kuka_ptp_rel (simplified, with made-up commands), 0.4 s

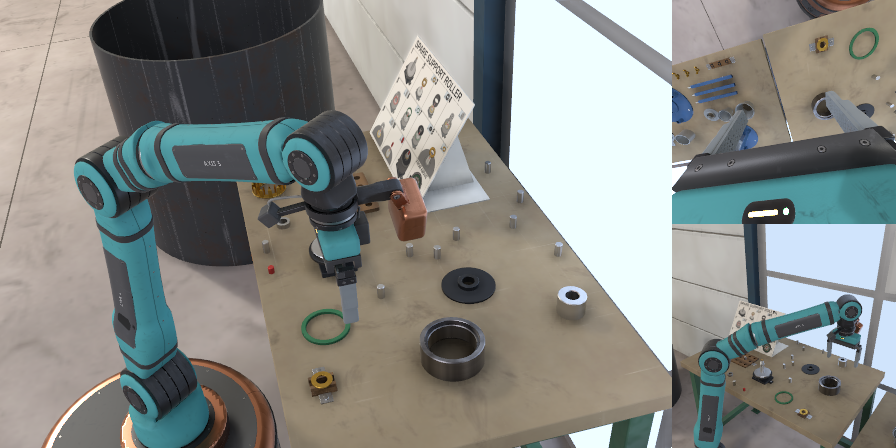R joints 50 5 68 0 107 -50, 449 -468 356, 0 0 -100, 0 100 0, 110. Base. Camera 345 -1288 1063, 10 80 -59, 98 -20 -10

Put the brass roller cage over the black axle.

PTP_REL {A1 -3.13, A2 -4.82, A3 7.30, A4 0.02, A5 -2.41, A6 2.64}
GRIP(104.0)
